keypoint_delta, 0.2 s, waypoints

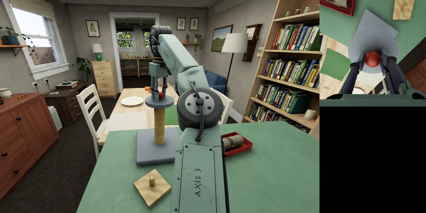R -1 210 586, -2 100 6, -79 2 -62, 39. Base. Camera 519, 0 42 91, 100 0 0

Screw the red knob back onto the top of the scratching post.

R501500499494500494505499505 B500500500
